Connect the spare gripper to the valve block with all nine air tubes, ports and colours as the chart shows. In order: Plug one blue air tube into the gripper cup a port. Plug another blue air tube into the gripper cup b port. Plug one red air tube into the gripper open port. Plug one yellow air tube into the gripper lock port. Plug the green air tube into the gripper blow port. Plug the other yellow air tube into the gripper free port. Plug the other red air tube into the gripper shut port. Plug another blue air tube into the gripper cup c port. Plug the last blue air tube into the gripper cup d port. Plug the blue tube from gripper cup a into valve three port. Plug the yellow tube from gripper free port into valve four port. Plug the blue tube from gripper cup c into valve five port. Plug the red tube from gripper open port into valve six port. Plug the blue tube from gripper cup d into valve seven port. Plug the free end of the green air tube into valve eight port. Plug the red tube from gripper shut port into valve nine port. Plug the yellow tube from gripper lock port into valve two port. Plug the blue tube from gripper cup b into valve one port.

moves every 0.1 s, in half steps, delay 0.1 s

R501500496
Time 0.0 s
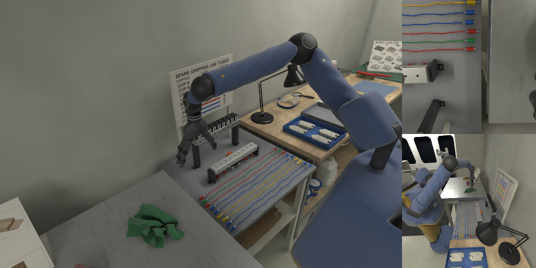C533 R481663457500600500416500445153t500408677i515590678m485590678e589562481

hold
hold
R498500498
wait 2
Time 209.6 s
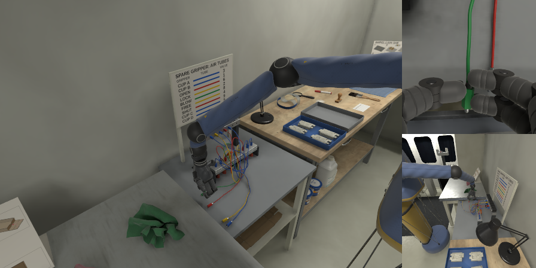C533 R486722454507599490560488421003t500485658i515508661m485513660e571582475

Rm500494497
hold
R500484500500506500500t500508496i500492495m500493496
R501454506502516500500
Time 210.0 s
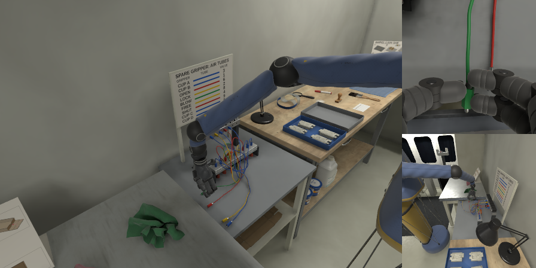C533 R486721454507599490560488421002t500485658i515508661m485513660e571582475

R503422517502524502500t500509495m500492496
R503402519502532502500i500491495
R504388525502538502500t500510495m500491496e557434570
R508384528500540502500t500510494i500491494m500491495e564432567
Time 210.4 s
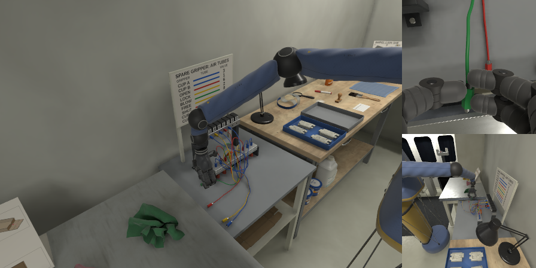C533 R487703458503600491543490410002t500486658i515507661m485513660e578570485

R518388539500542500500
R529400558500546502500t500511494i500490494m500490495
R544424574498548502500
R558442589498550502500t500512493i500489493m500489494
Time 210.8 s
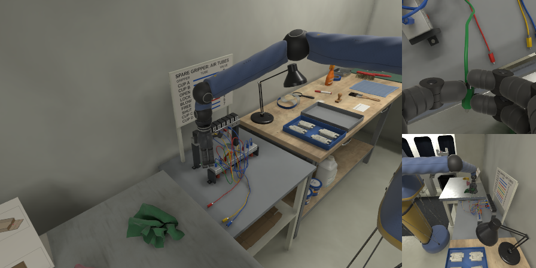C533 R492680469498600491511491401002t500486659i515507661m485513661e593559499

R567468594498546502500e622490581
R571488597496542501500t500513492i500488493m500488494e625498576
R573496599496542501500
R571500599498540502500
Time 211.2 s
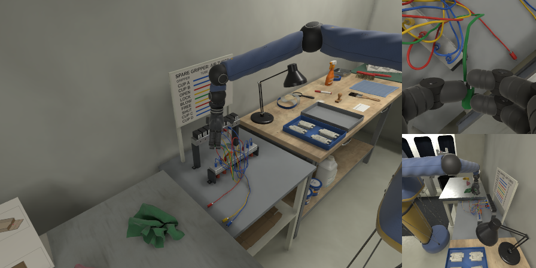C533 R506673491493599491477489403001t500486659i515507661m485512661e615558513

R573506597498538502500
R575506598496538501500e620514548
R575504600496538501500e619508542
R573506599496538501500
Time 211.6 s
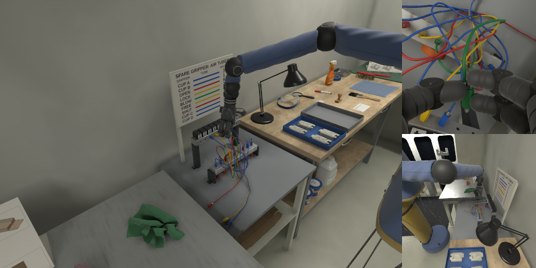C533 R522673513488599491450486415001t500486659i515506661m485512661e635560521

R573510595496538501500
R571502597495538503500
R558518587496532501500e584522518
R535534571498522502500e551520511
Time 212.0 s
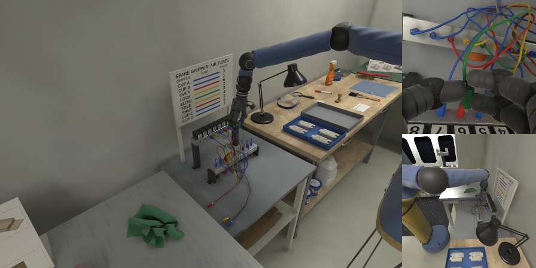C533 R537675535484598491428482433001t500486659i515506661m485512661e653564526

R508544548500514500500e522530504
R495548532e504532501
R489548518
R487536514
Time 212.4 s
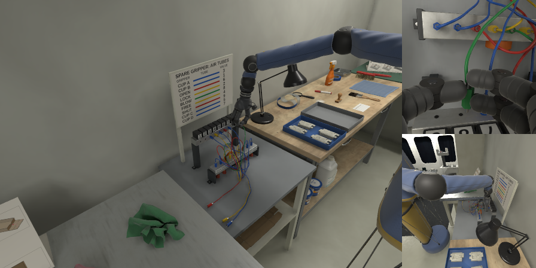C533 R539685546483598491423481440001t500486659i515506661m485512661e651569525

R493526507
hold
R498502498
hold
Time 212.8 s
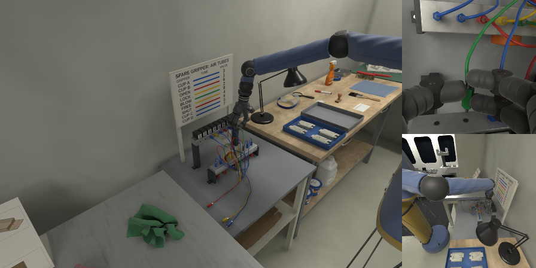C533 R538689548483598491423481439001t500486659i515506661m485512661e649571525

hold
hold
hold
R499498496
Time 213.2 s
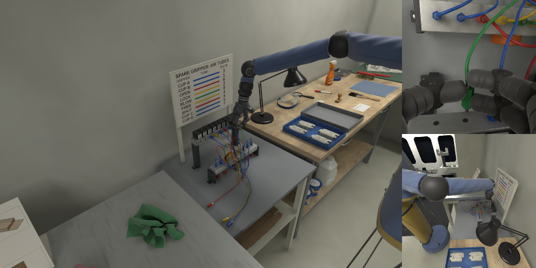C533 R538689548483598491423481439001t500486659i515506661m485512661e649571525

R497496493
hold
R499500496
hold
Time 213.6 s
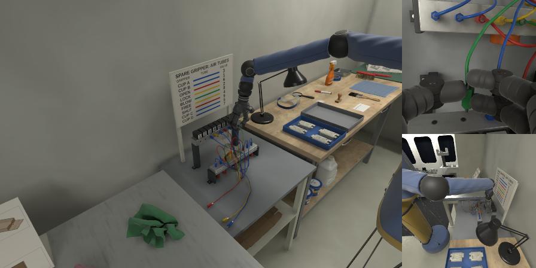C533 R537689547483598491423481439001t500486659i515506661m485512661e649571525

hold
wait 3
R500500500
R499500504502500502500
R497500506
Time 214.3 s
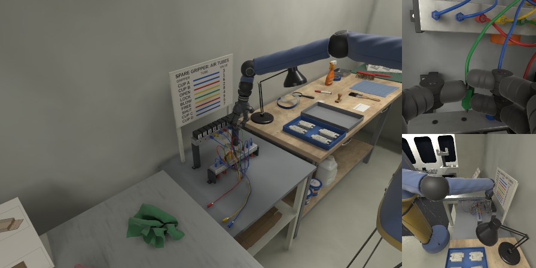C533 R537689548482598492423481439001t500486659i515506661m485512661e649571525

R497500506
R495500503
R496500501
R496500501
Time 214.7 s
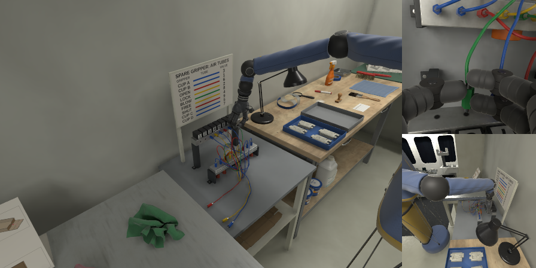C533 R536689550482598492423481439001t500486659i515506661m485512661e648571525

R495500503
R493500505
R493500505
R491500507
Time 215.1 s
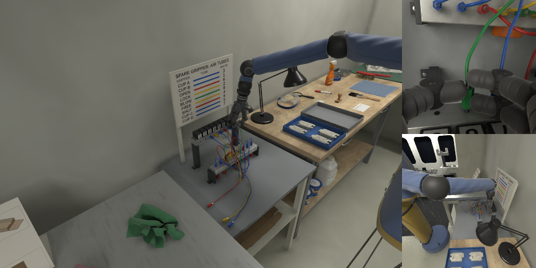C533 R536689551482598492423481439001t500486659i515507661m485512661e647571524

R490498509
R488498510
R488498512
hold
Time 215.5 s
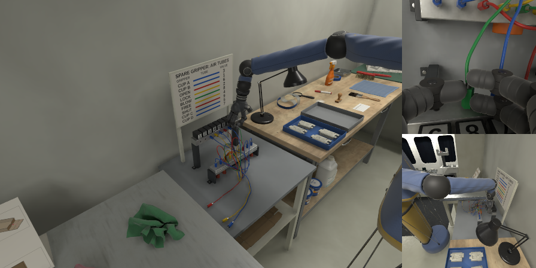C533 R534689552482598492423481439001t500486659i515506661m485512661e645572524

hold
R494500499m500488493
R497500493t500510494i500493495m500492495
R497500491t500502498i500503498m500500498
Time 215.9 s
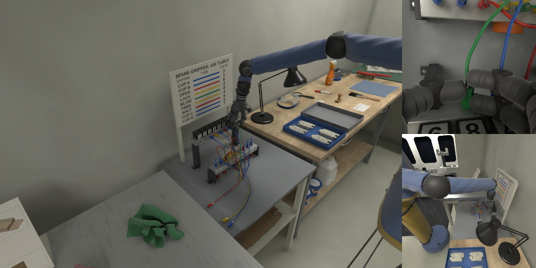C533 R534689552482598492423481439001t500486659i515507661m485512661e645572524

R497496493t500496500i500510499m500505499
R501482496t500495500i500511499m500506500
R503466494500498500500t500495500m500506500
R502452486502494500500i500504500m500503500
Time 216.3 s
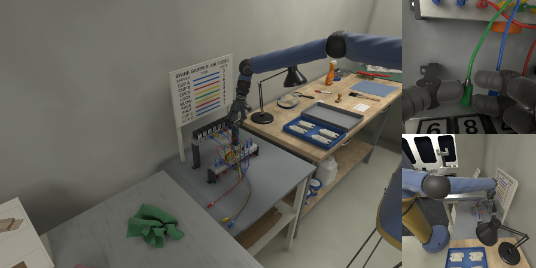C533 R534685552482598492423481439014t500481659i515517660m485517660e647570525

R495448469502490498500t500499500m500501500e519472505
R478462438504480499500t500501500e502474500
R459482406507470497500t500501500e484484497
R449494390507466497500e475494494
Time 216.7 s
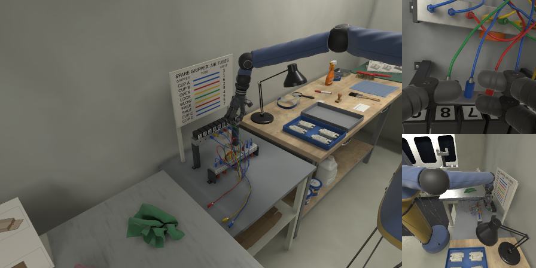C533 R530677540483598493433484427015t500481659i515518660m485518660e644563524

R448498386507464497500e471498493
R448492388506464499500e469488491
R450496386507464497500
R450496386507464497500
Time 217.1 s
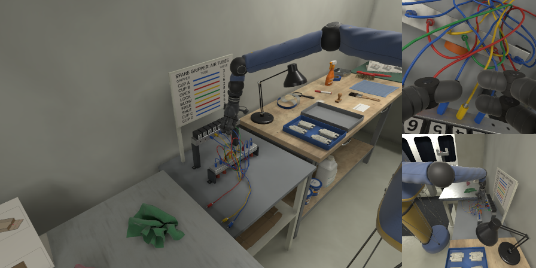C533 R519676516487599495455489411015t500481658i515518660m485518660e631560520

R449500384505464497500
R448496386505464497500e453488480
R448496388505464497500
R448496386505462497500
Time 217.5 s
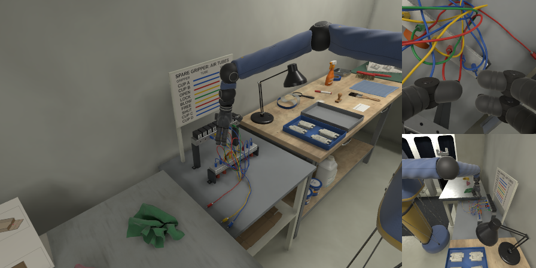C533 R509676491490599496481494402015t500481658i515518660m485518660e614558512

R448498386505462497500
R450510388505462497500e448494469
R455528393505460497500e447504465
R462552400505456497500e453518468
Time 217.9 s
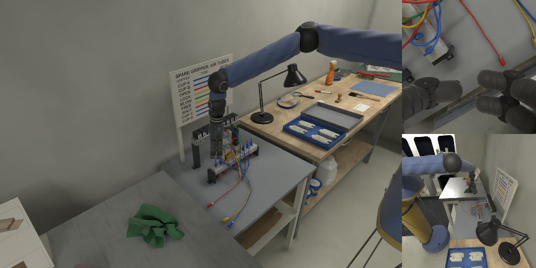C533 R498678467494600497510498401015t500481658i515518660m485518660e596557501

R468574412505456497500
R477594429505458497500
R487606445505462497500
R492612454502464498500e481554481
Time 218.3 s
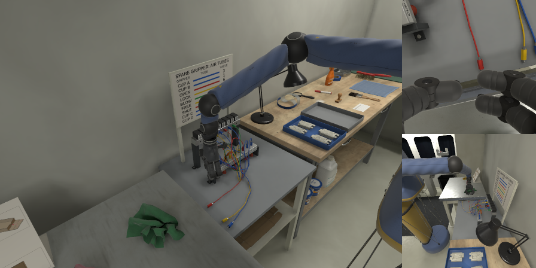C533 R493697451498600499541500409015t500481658i515518660m485518660e582567489

R495612459502466498500e485556481
R497604471502476498500e494552487
R499592482502486500500
R499570492
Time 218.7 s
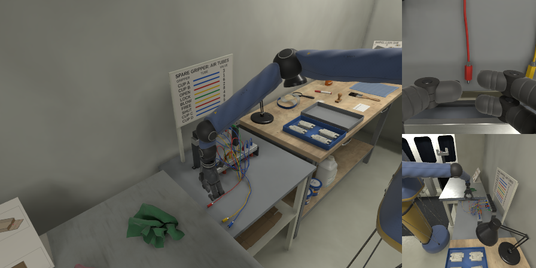C533 R492720445500600500558500418015t500481658i515518660m485518660e575580480

R501550496
R500526498500500500500
hold
hold
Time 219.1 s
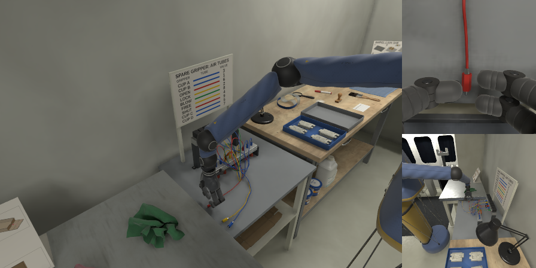C533 R492726445500600500558500419015t500481658i515518660m485518660e574584479

hold
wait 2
R500502500
hold
hold
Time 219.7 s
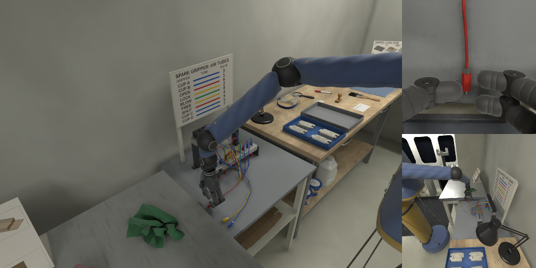C533 R492726445500600500558500419015t500481658i515518660m485518660e574584479

hold
R500520498500498500500
R502536500
R502536500500498500500
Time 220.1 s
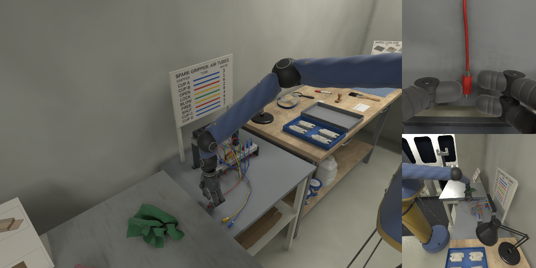C533 R493730445500600499559499419015t500481658i515518660m485518660e574587478

R500526502
R500522498
R501518496
hold
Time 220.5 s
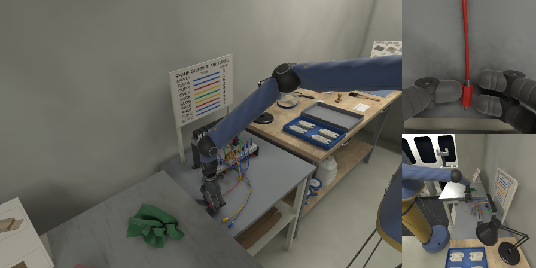C533 R493735445500600499559499420015t500481658i515518660m485518660e574590477

hold
hold
Rt500505500i500495500m500495500
hold
Ri500495500m500495500
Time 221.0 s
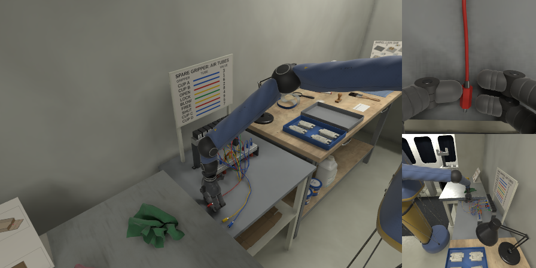C533 R493735445500600499559500420011t500483658i515516660m485516660e574590477

Rt500503500i500495500m500495500
Rt500503500i500495500m500495500
Rt500498500i500495500m500501500
Ri500495500
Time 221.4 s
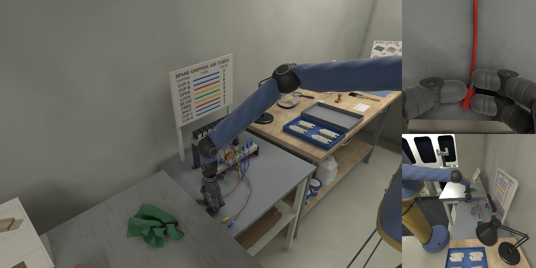C533 R493735445500600499559500420003t500486659i515511661m485512661e574590477

Ri500494499m500501499
Ri500494500
Rt500502499i500499499m500499499
Rt500505498i500499498m500497499
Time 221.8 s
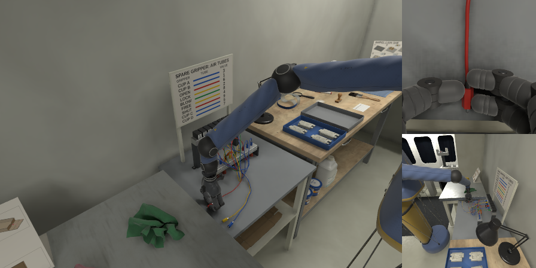C533 R493735445500600499559500420004t500483659i515506661m485513660e574590477

Ri500499498
R500496498
R500486498
R500472500t500504498i500497498m500496498
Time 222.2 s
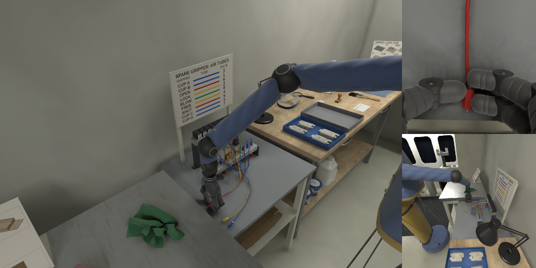C533 R493734445500600499559500420003t500485658i515507660m485513660e574589478

R502460500t500505498i500496498
R504454501m500495498e526456539
R504452501t500506497i500495497
R502464500m500494498
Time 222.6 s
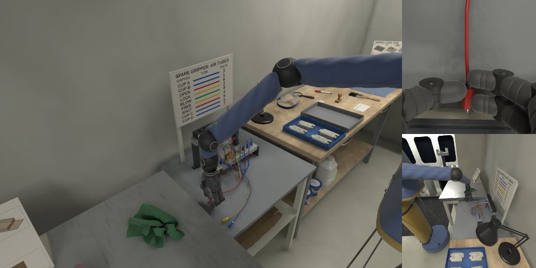C533 R494725446499600500559500420002t500486659i515507661m485513660e576582481

R500482500t500506497i500494497
hold
Rm500494497
hold
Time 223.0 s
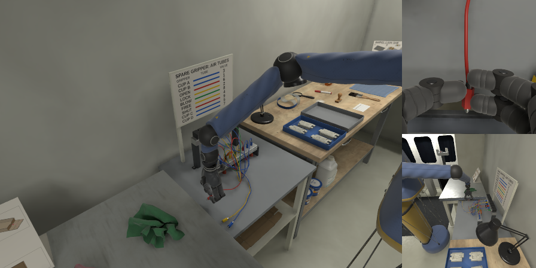C533 R494721446500600499559500420002t500486659i515507661m485513661e576580482

R500486502500504500500t500509495i500492495m500492496
R501456508500514502500
R502424514500522502500t500510494i500491494
R503402519498528502500m500491495
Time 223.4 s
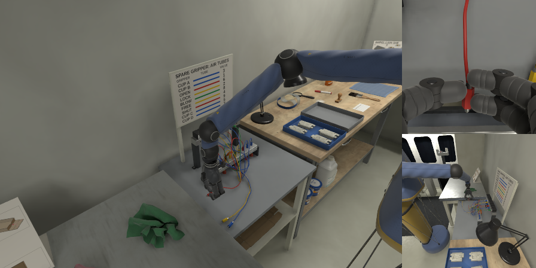C533 R494712448498600499552500414002t500486659i515507661m485513661e579575486

R504390523496532501500t500511494i500490494e559434561
R506384527496536501500m500490495e561432561
R512390538496540501500e574442567
R525402557494542501500t500512493i500489493m500489494e589450572
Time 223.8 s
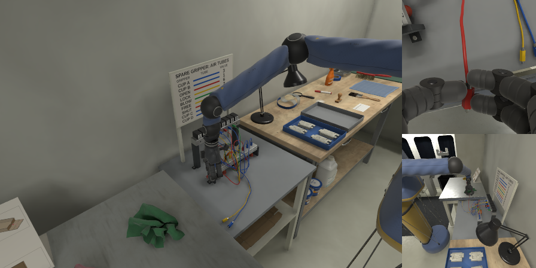C533 R496688455496600498527499404001t500486659i515507661m485513661e588562495

R536418575492544501500
R548440591492544501500t500513492m500488494
R556464599494542501500
R562484602494538499500
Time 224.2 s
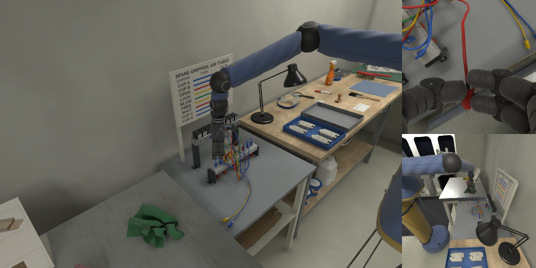C533 R506674475493600494494494400001t500486659i515507661m485513661e607557508

R562496602494536499500e619504563
R564502602494536499500e618508556
R564502602494534499500e615510550
R564504604494534499500e614510546
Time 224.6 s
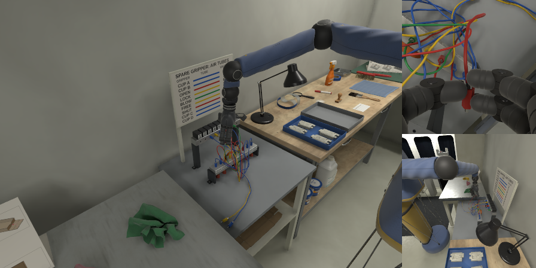C533 R519673498491599491468489406001t500486659i515507661m485513661e626558518

R564506604494534499500
R564504604494534499500
R566504602494534499500
R564502602494534499500
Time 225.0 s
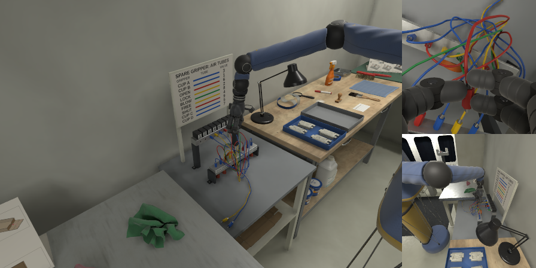C533 R534674521489599489445484418001t500486659i515507661m485513661e644561524

R562504602494534499500e588510521
R560506599494534499500e578508517
R548516589496530499500e557516510
R527532571498520498500
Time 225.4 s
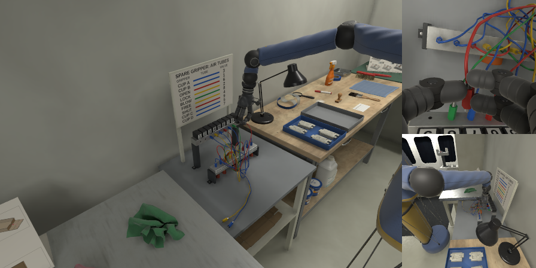C533 R546675543486598487426481435001t500486659i515507661m485513661e656562527

R506548548498510498500
R491552529500504500500
R487544518
R488534512
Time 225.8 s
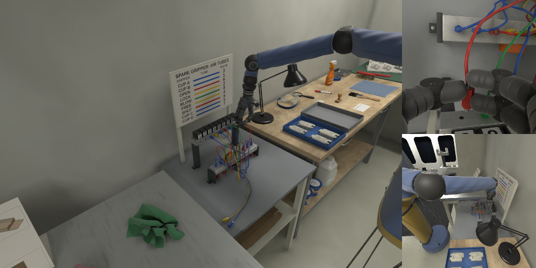C533 R546686552486598486423480439001t500486659i515507661m485513661e652568526

R493524505
R496510499
R498502498
hold
